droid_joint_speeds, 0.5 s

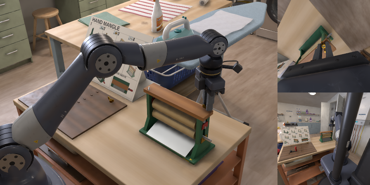R joints 25 56 35 0 90 2, 622 -265 206, 0 0 -100, -46 -89 0, 14. Torso joints 525. Base. Camera -169 -763 860, 58 60 -55, 70 -71 -4

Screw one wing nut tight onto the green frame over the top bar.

[0.00, 0.01, -0.01, -0.01, 0.01, 1.98, 1.00, 0.000, 0.000, 0.000, 0.000]
